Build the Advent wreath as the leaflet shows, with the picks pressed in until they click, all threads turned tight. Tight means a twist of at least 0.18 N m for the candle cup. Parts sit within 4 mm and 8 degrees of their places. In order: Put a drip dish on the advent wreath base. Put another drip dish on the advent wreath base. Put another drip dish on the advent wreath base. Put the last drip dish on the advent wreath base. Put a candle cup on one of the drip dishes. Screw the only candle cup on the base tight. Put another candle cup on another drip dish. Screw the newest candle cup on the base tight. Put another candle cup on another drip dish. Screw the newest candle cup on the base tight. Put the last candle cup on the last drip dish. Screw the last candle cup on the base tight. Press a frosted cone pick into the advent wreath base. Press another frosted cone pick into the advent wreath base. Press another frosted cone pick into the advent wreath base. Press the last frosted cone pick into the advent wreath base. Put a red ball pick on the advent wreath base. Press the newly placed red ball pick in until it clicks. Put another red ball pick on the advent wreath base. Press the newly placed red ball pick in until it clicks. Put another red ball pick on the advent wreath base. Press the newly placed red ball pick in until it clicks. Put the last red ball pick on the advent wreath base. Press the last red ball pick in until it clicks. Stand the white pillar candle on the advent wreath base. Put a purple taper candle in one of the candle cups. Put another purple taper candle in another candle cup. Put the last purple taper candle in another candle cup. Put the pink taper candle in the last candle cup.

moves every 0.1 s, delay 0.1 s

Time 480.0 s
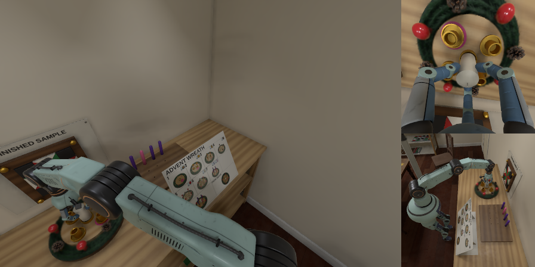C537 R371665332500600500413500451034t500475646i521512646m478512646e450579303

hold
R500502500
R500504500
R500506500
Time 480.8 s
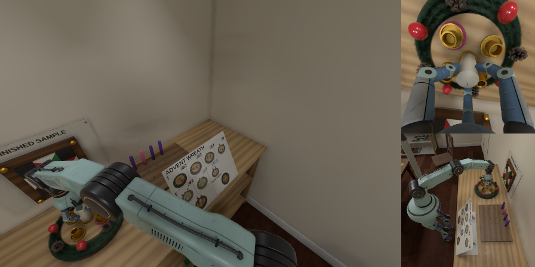C537 R371667332500600500413500450034t500475646i521512646m478512646e449581303

hold
hold
R499500500
hold
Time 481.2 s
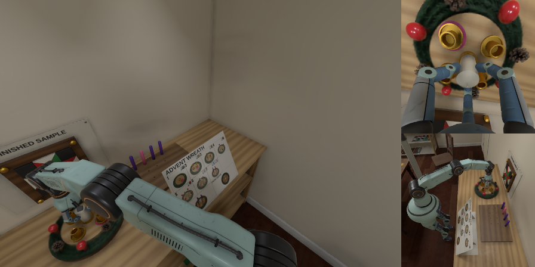C537 R371668332500600500413500451034t500475646i521512646m478512646e449581303

hold
hold
R500500500m520490490
hold
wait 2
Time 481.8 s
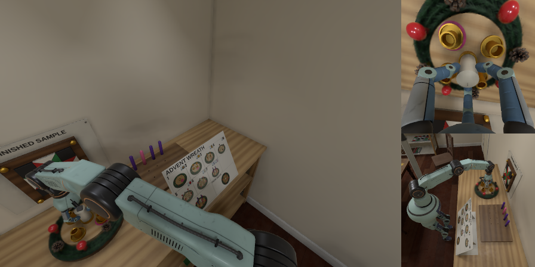C537 R371668332500600500413500451035t500474646i521512646m478513646e450581303

Rt500510496i486492494m515493494
Rt500503499i496497499m504498499
Rt500499500i501501500m499501500
Rt500497500i503502500m497502500
Rt500495500i505503500m496503500
Rt500494500i506504500m495503500
Ri505503500m497502500
Ri503501500
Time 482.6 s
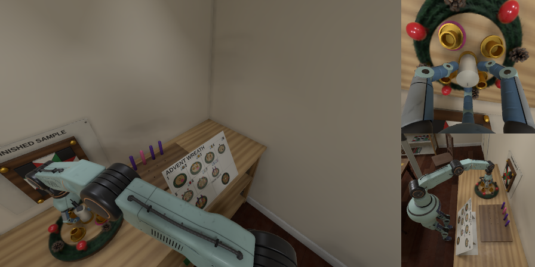C537 R371668332500600500413500451045t500469646i526515647m474515646e450581303

R500498500i501500500
R501492501
R503485503t500500501
R507476511
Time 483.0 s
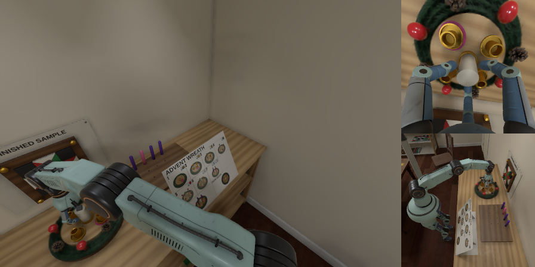C537 R371666332500600500413500450049t500467646i528516647m472516646e450580303

R512471521501499500500
R520475535502497500500
R527484545503496500500
R529492550504496501500
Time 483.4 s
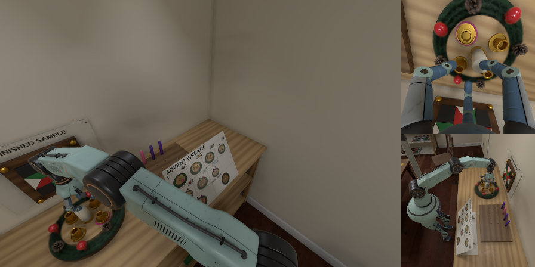C537 R376656342500600501414500449049t500467647i528516647m472516646e454572307

R529495551505496501500
R530496551507496501500
R531496551508496501500
R530495550508496502500
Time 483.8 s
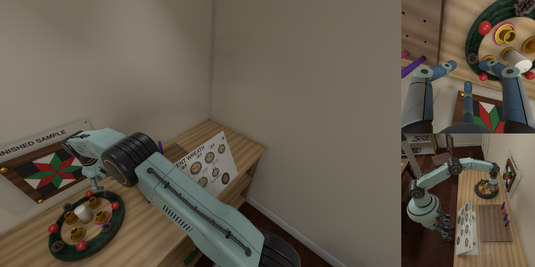C537 R389653364497600508417503444049t500467647i528516647m472516646e462565315

R531496551509496502500
R531495551510496501500
R530496551510496501500
R529496550509496501500
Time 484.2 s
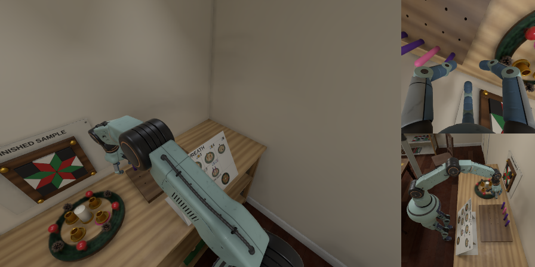C537 R402651386494598521421508439049t500467647i528516647m472516646e470559322

R530496551509496501500
R531496552508497501500
R531496551507497500500
R530497551507496500500
